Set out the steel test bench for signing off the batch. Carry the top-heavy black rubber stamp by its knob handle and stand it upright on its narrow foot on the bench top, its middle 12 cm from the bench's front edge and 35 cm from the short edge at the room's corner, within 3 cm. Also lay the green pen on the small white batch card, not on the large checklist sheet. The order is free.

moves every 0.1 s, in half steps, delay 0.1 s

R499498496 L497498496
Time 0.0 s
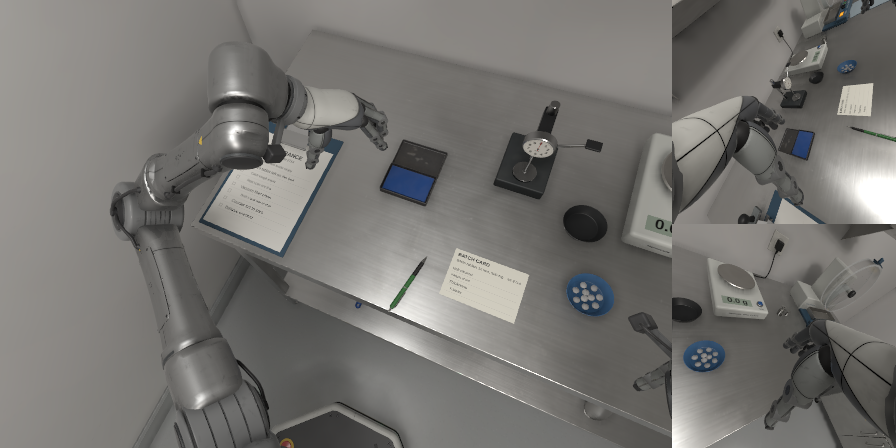C565 R598666269500600500594500535104t509490633i525612635m507613635r489613631e575620172 L483643350500600500406500465104t509510633i525388635m507387635r489387631e394650332

L495500505t501496501i500504501m500504500r500504500
L489506518500502500500t501493501i500507501m500507500r500507500
L481514540500506500500t502490500i500510500m500510500r500510500
L473524564500508500500t502490500i500510500m500511500r500511500
L466530579502508500500t502490500i500510500m500511500r500511500
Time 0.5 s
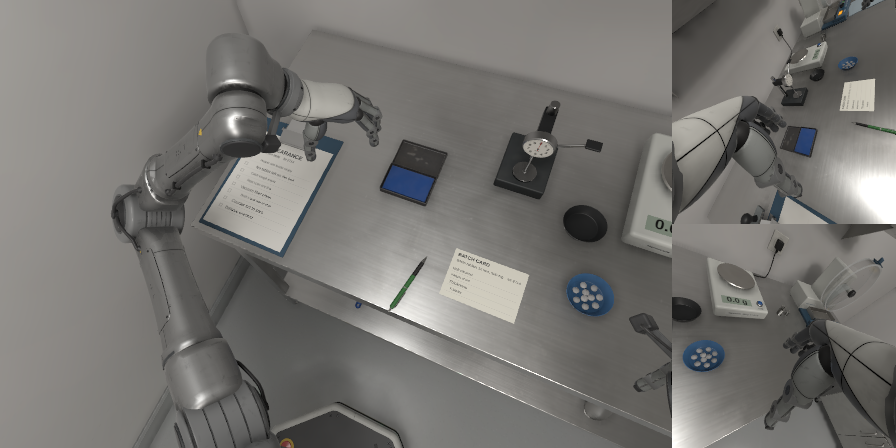C565 R598666269500600500594500535104t509490633i525612635m507613635r489613631e575620172 L480647359500600499405500469085t510499634i525399636m506398635r489397631e393653331

L461532586502508500500t502490500i500510500m500511500r500511500
L460532591502510500500t502490500i500510500m500511500r500511500
L460532593502510500500t500496500i500501500m500501500r500505500e502496502
L460534593502510502500t501482498i500508499m500505499r500504500
L460534591502510502500t500499500i500502500m500502500
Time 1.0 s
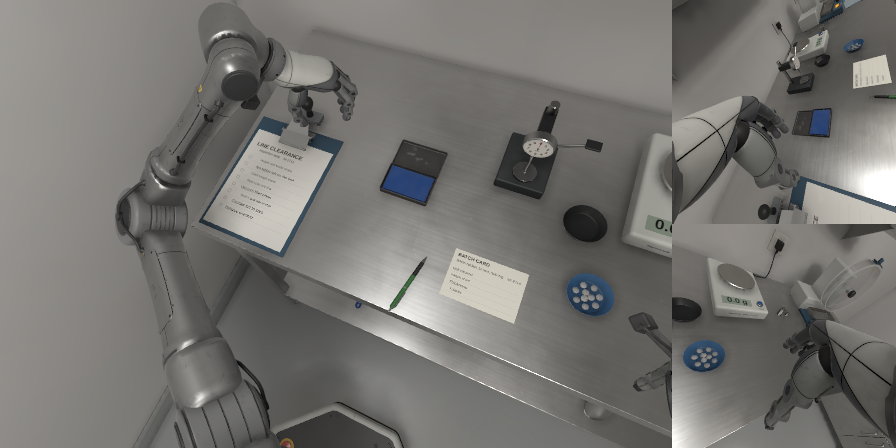C565 R598666269500600500594500535104t509490633i525612635m507613635r489613631e575619172 L470656384500600499403500477061t513486634i525409636m506409635r489410631e394655331

L460534591502510500500t500501500i500500499m500501500
L460536591502510500500t499506500i500499500m500501500
L462540590502508502500t500502500m500501500
L463542588504508501500
L466548579504510501500
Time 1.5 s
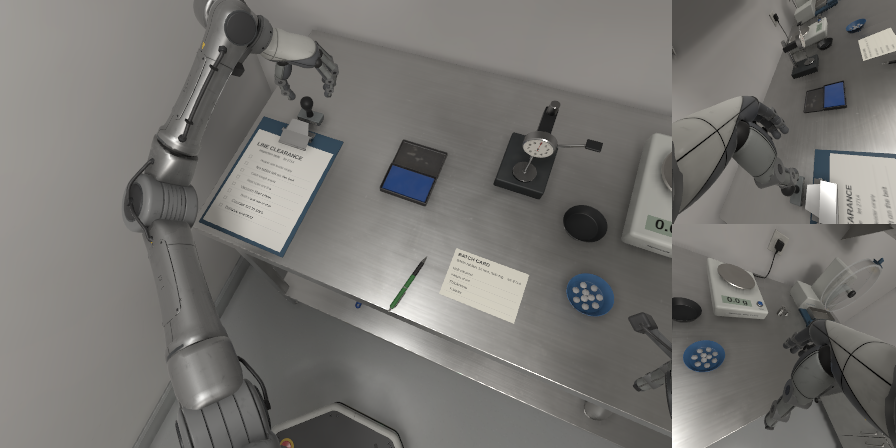C565 R598666269500600500594500535104t509490633i525612635m507613635r489613631e575620172 L460667408500600498401500486058t513486634i525412635m506412635r489412631e402650335

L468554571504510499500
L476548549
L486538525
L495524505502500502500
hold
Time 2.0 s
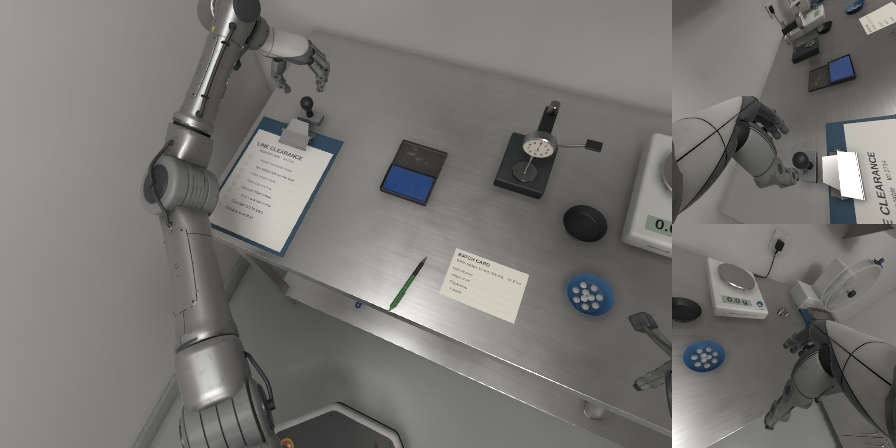C565 R598666269500600500594500535104t509490633i525612635m507613635r489613631e575619172 L455680420500600499400500491058t513486634i525412635m506412635r489412631e410647339

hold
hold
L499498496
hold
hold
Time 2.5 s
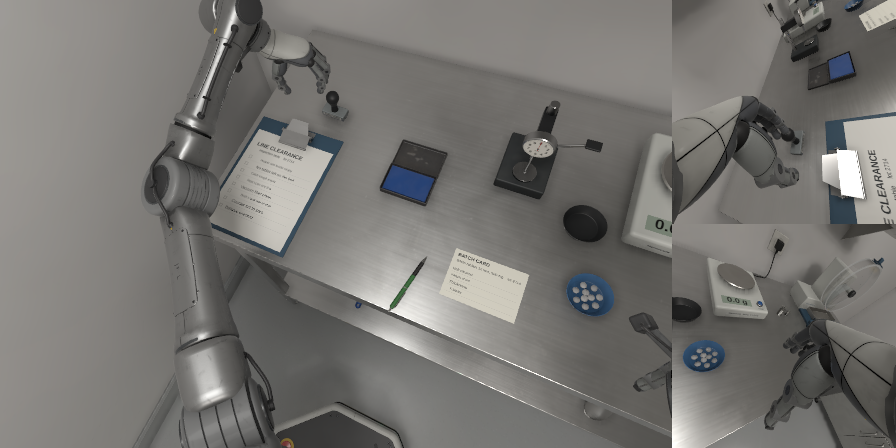C565 R598666269500600500594500535104t509490633i525612635m507613635r489613631e575620172 L455680420500600500400500491058t513486634i525412635m506412635r489412631e410648339

L509496496
L526496499e521490504
L545498502
L556496506
L552496505
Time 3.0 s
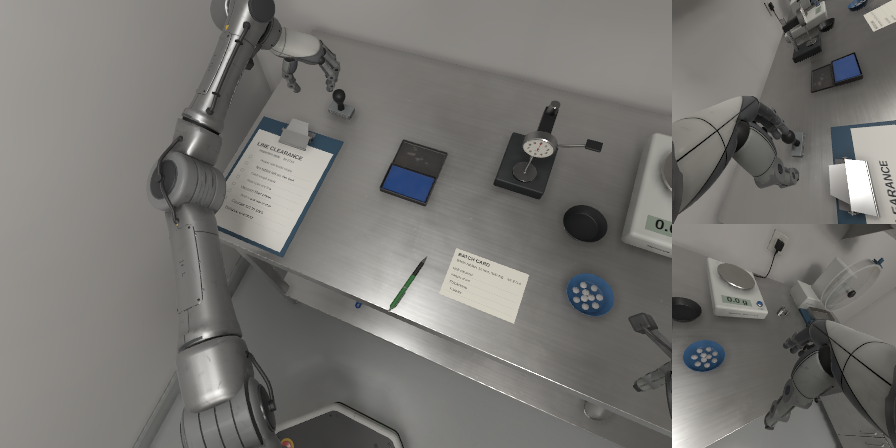C565 R598666269500600500594500535104t509490633i525612635m507613635r489613631e575620172 L464680421500600500400500491058t513486634i525412635m506412635r489412631e416646340

L537496501
L518498497
hold
hold
hold
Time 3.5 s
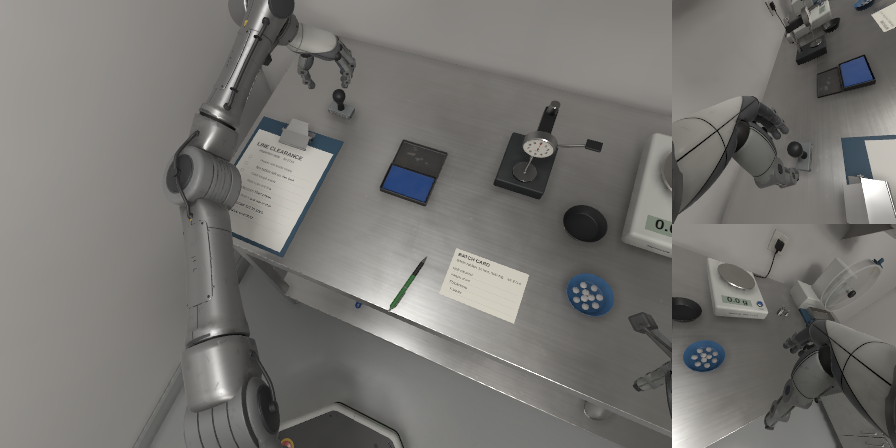C565 R598666269500600500594500535104t509490633i525612635m507613635r489613631e575620172 L469680422500600500400500491058t513486634i525412635m506412635r489412631e420646342

hold
hold
L497496492
L496496491
L496496491
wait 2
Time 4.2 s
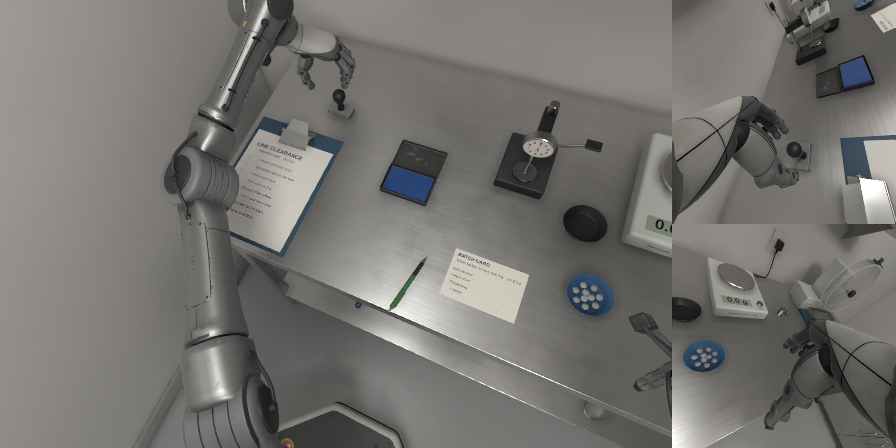C565 R598666269500600500594500535104t509490633i525612635m507613635r489613631e575620172 L469680422500600500400500491058t513486634i525412635m506412635r489412631e419646341

hold
L514500497t501496500i500503500m500503500r500503500
L528508499t501495500i500505500m500505500r500505500
L526530499i500505500r500505500
L516550499t501496500i500505500m500505500r500505500
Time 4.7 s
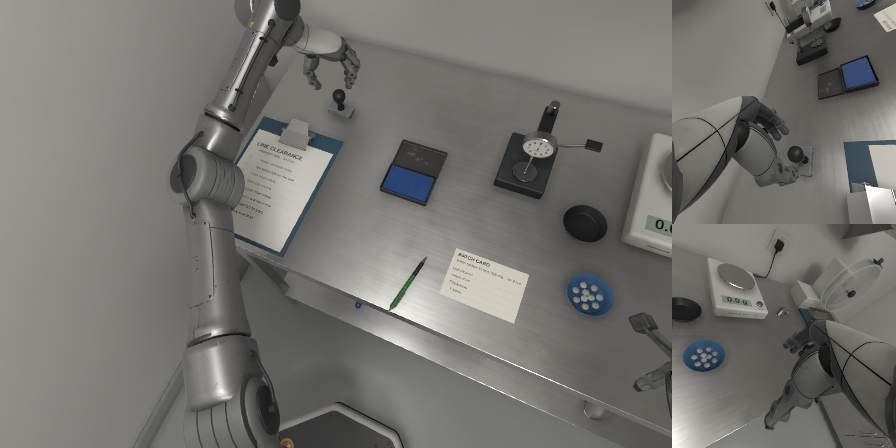C565 R599666269500600500594500535104t509490633i525612635m507613635r489613631e575620172 L474683422500600500400500491049t513482634i525416635m506417635r489416631e422648342

L506546497t501496500i500505500m500505500r500505500
L499530496i500505500m500505500r500505500
L497512494t500497500i500505500m500505500r500505500
Lt500497500i500505500m500504500r500505500
Lt500497500i500505500m500504500r500505500
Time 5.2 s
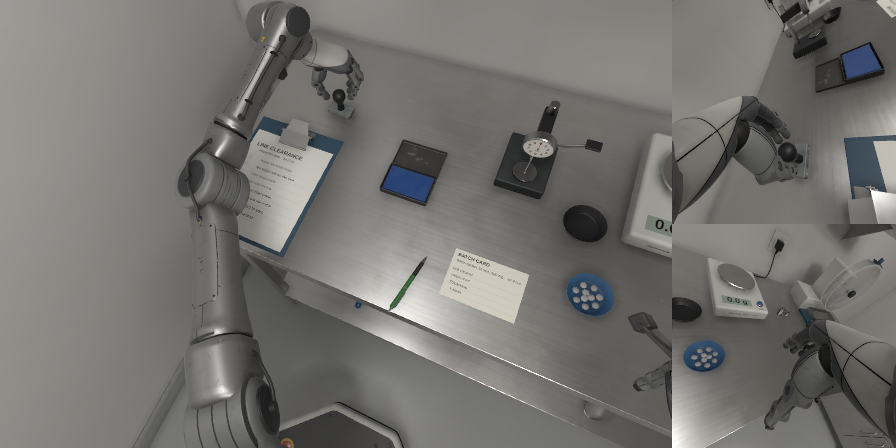C565 R598666269500600500594500535104t509490633i525612635m507613635r489613631e575620172 L474690423500600500400500491037t514477634i525424635m506424635r489423631e422652342

Lt501497500i500505500m500504500r500505500
Lt501497500i500505500m500504500r500505500
Lt501497500i500505500m500504500r500505500
Lt501497500i500505500m500504500r500505500
Lt501497500i500505500m500504500r500505500
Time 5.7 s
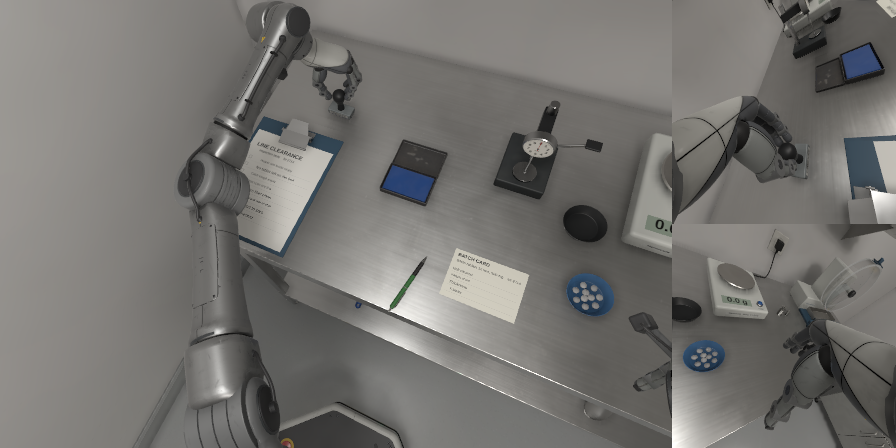C565 R598666269500600500594500535104t509490633i525612635m507613635r489613631e575620172 L474690423500600500400500491026t515473634i525432635m506430635r489431631e422652342

Lt501496500i500505500m500505500r500505500
Lt500501500i500501500m501500500r500504500
Lt500494499i500503499m500501499
Lt501487497i499506497m500503498
Lt502482496i499509497m499505498
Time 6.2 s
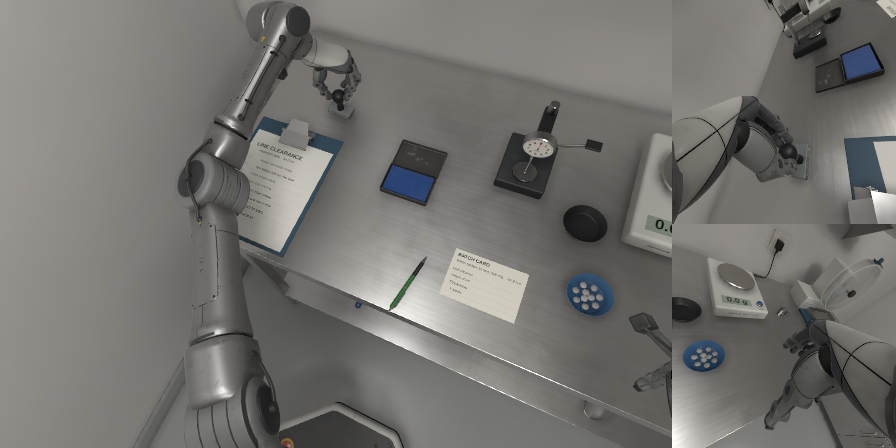C565 R598666269500600500594500535104t509490633i525612635m507613635r489613631e575620172 L474690423500600500400500491022t515471634i525434635m507431635r489437631e422652342

Lt501487497i499507498
L499496494t501489498r500502500
L499488494t500490497
L499476494t500490497
L499460494t500489497
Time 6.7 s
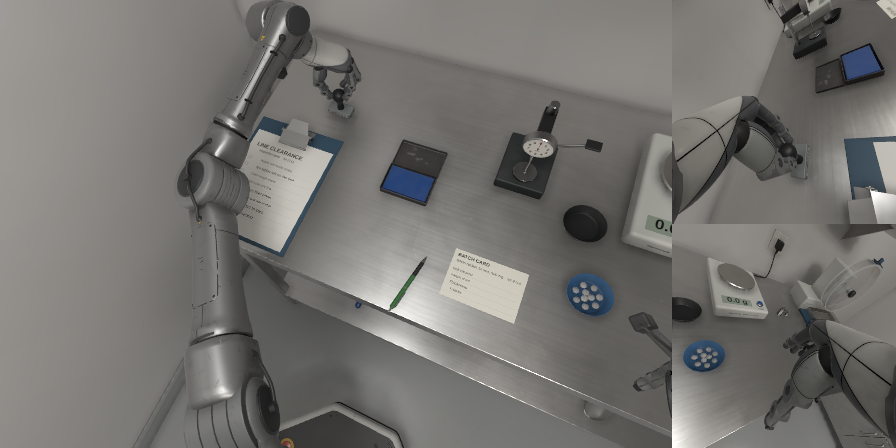C565 R598666269500600500594500535104t509490633i525612635m507613635r489613631e575620172 L475688423500600500400500491021t515470634i525435635m506431635r489439631e422651342

L497450494t500489497
L497452494t500489498i499506498
L497464494t500489498
L499482494t500489498
R498498498 Lt500489497
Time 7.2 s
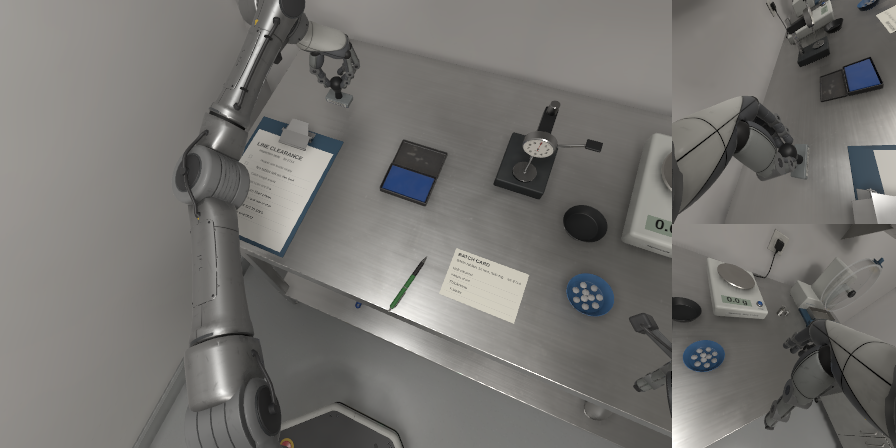C565 R598666269500600500594500535104t509490633i525612635m507613635r489613631e575620172 L474679423500600500400500491021t515470634i525435635m506431635r489439631e424647342

Lt500489497
L497496494t500489497
L499496492t500489497
L500496480t500489497
L501498461t500489497
L500498435t500489497
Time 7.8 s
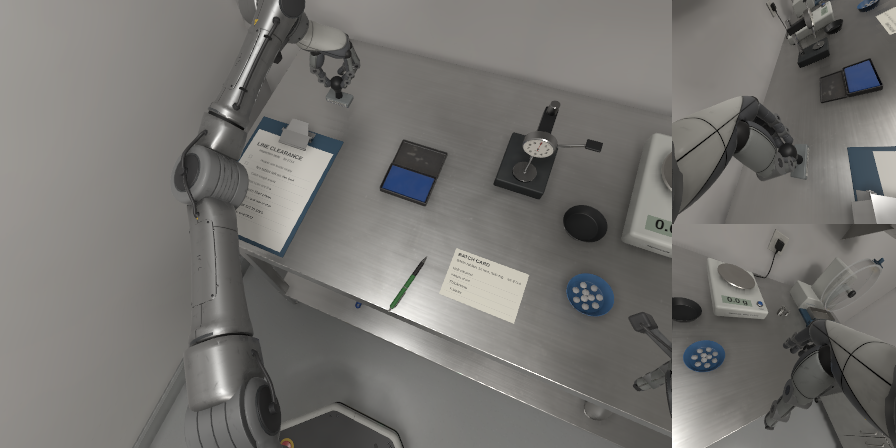C565 R598666269500600500594500535104t509490633i525612635m507613635r489613631e575620172 L475679421500600500400500491021t515470634i525435635m506431635r489439631e418647341

L500496411t500488497i499507498
L501496394t500486496i499508497m501506498
L502496388t500484496i498509497
L503496386t500484496
L503496386t500483496m500507498r500501500
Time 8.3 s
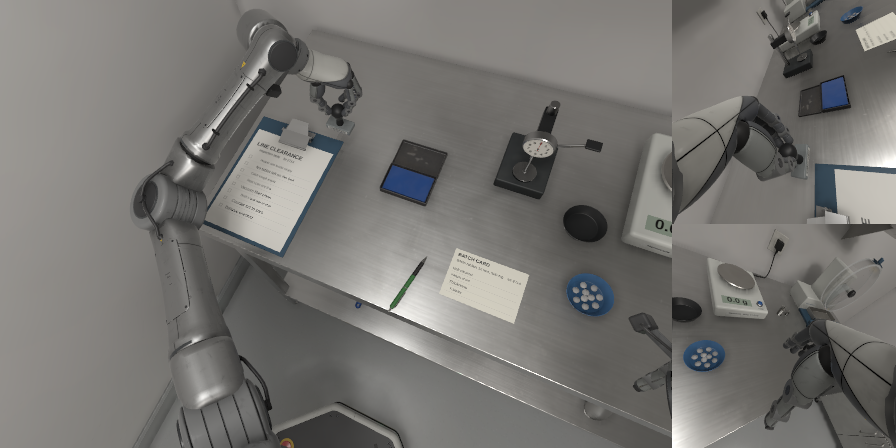C565 R598665269500600500594500535104t509490633i525612635m507613635r489613631e575620172 L475678396500600501400500491021t515470634i525435635m507431635r489439631e397659332

L503498386t500483496i499510497
L503498386t500484495
L505496385t500484495m499508497
L505496385t500484495
L504498387t500484495i498509497
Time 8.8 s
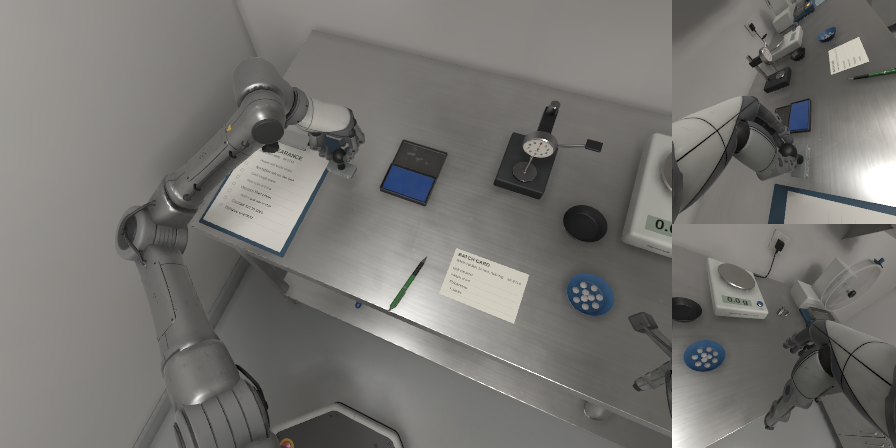C565 R598666269500600499594500535104t509490633i525612635m507613635r489613631e575620172 L476678367500600501400500491020t515470634i525435635m507431636r489440631e386669324

L504502389t500483495
L504520398t500483495
L504538410t500483495
L501546441t500483495
L501546473t500483495
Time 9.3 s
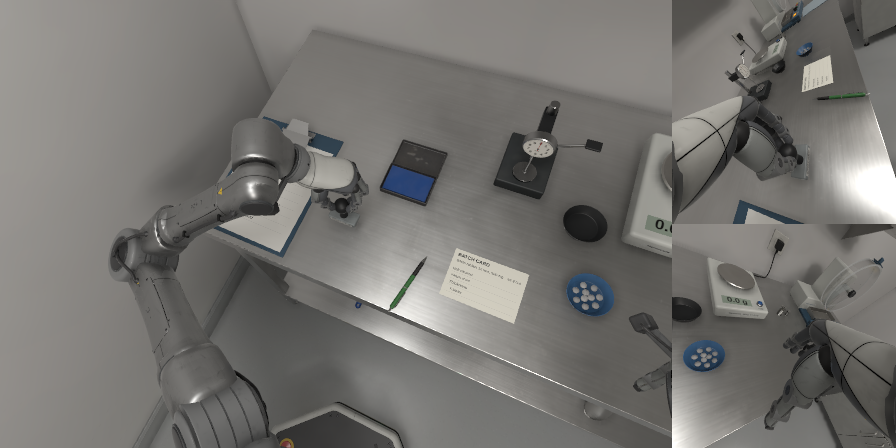C565 R598666269500600500594500535104t509490633i525612635m507613635r489613631e575620172 L477683341500600501400500491020t515470634i525435635m506431636r489440631e380677317

L501536492t500486497i499508498m500507498
L500522498t500489497i499506498m500506498
L500508498t499489497
Lt500487497i499506498
Lt500485496i499507498
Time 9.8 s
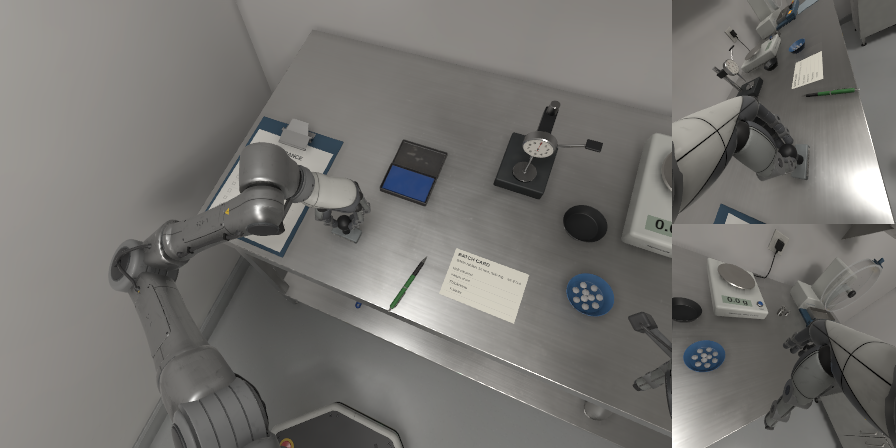C565 R598666269500600500594500535104t509490633i525612635m507613635r489613631e575620172 L478690340500600500400500491021t515471634i525436635m506432636r489440631e379680315

Lt500483496i499508498m500506498
Lt500485496i499507498m500505498
Lt500495499i500502499m500502499
L500500498t500501500i500499500m500499500
Lr500499500
Lt500501500i500499500m500499500r500498500
Lt500501500i500499500m500499500
L498496498t500502500i500497500m500497500r500497500
L498488498t499506500i499491500m500493500r500492500
L499476496t499508500i500486500m500490500r500490500
